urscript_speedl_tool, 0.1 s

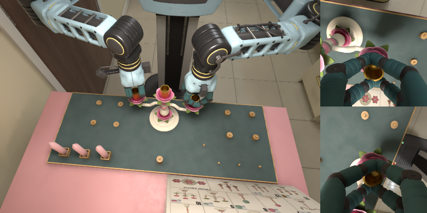R -82 516 341, 0 100 0, -20 0 98, 0, tips 20 -1 127, 19 7 131, -19 0 128, -19 -6 130. L 106 517 312, 0 100 0, 100 0 6, 0, tips 20 0 127, 19 -7 131, -19 0 127, -19 6 131. Base. Camera 696, -1 87 48, 100 1 0

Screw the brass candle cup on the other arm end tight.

speedl(in_tool([-0.004, 0.002, 0.001, -0.04, -0.06, 0.10]), a=5) # right
rq_move(255) # right
set_thumb([0.000, 0.000, 0.000]) # right
set_index([0.000, 0.000, 0.000]) # right
set_middle([0.000, 0.000, 0.000]) # right
set_ring([0.000, 0.000, 0.000]) # right
speedl(in_tool([0.000, 0.000, 0.000, 0.02, -0.03, 1.38]), a=5) # left
rq_move(255) # left
set_thumb([0.000, 0.000, 0.000]) # left
set_index([0.000, 0.000, 0.000]) # left
set_middle([0.000, 0.000, 0.000]) # left
set_ring([0.000, 0.000, 0.000]) # left
set_base([0.000, 0.000, 0.00])
